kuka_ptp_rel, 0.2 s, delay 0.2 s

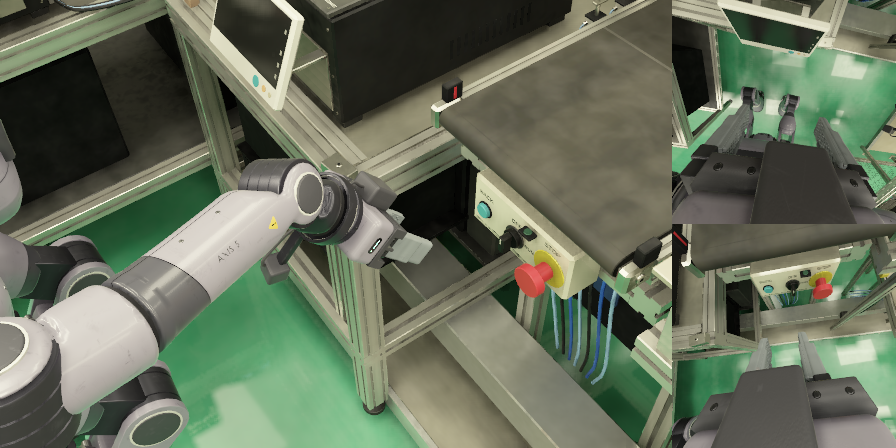R joints -6 100 -3 116 73 -42 35, 470 -435 829, 64 3 -77, 4 -100 0, 40. L joints 137 -9 -108 57 -39 97 -118, 399 -59 1052, 0 0 -100, 0 -100 0, 94. Torso joints 221. Camera 158 -907 1506, 29 59 -75, 84 -53 -9

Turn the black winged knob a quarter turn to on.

R: PTP_REL {A1 -2.40, A2 -3.33, A3 -2.43, A4 -2.73, A5 -19.98, A6 9.73, A7 14.18}
R: GRIP(32.0)
L: PTP_REL {A1 0.05, A2 0.11, A3 0.03, A4 0.02, A5 0.02, A6 0.06, A7 -0.04}
